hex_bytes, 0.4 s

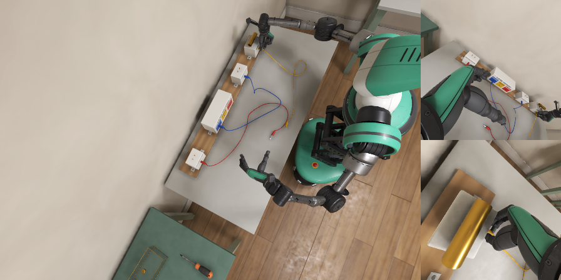R 67 1341 1020, -24 86 -46, 49 51 71, 7, tips 14 39 123, 24 61 126, 6 59 125, -10 43 56, -22 42 51. L -13 1041 242, 4 36 93, 97 -25 6, 96, tips 15 12 123, 21 -106 124, 4 -106 125, -13 -107 122, -28 -104 102. Base. Camera 1402, -19 94 29, 98 20 0

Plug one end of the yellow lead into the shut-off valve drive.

7AE8057FF808807809FFF7FF7F08038008008007FF81780D800800800800800800800800800800800800000800800800800800800800800800800800800800800800806801803
